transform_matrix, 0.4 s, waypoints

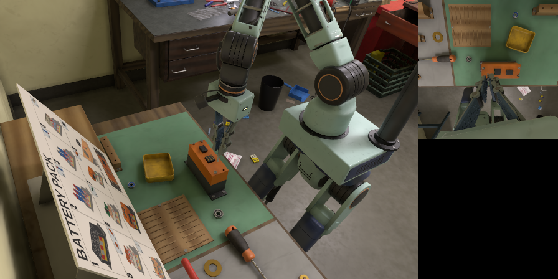R 367 -50 178, 1 -1 -100, 26 -97 1, 8. Base. Camera 790 469 795, -44 -60 -67, -85 51 11
matrix: 0.967 0.255 0.013 0.367 0.255 -0.967 -0.009 -0.050 0.010 0.012 -1.000 0.178; gripper: 0.008
base: 0.000 0.000 0.000

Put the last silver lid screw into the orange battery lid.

matrix: 0.895 0.447 0.004 0.354 0.447 -0.895 0.003 -0.032 0.005 -0.001 -1.000 0.170; gripper: 0.000
